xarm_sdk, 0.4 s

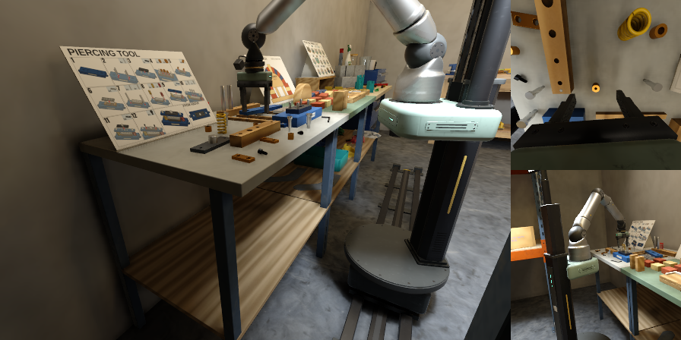R 593 140 888, 0 0 -100, 96 -27 0, 76. Base. Camera 421 1015 1020, 18 -91 -38, -98 -19 -3
arm.set_servo_cartesian([593.2, 139.8, 887.7, 179.9, 0.1, 74.1])
arm.set_gripper_position(585)
base.move(0.0, 0.0, 0.0)

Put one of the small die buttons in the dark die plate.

arm.set_servo_cartesian([593.1, 139.1, 877.0, 179.9, 0.1, 74.1])
arm.set_gripper_position(307)
base.move(0.0, -0.2, 0.0)
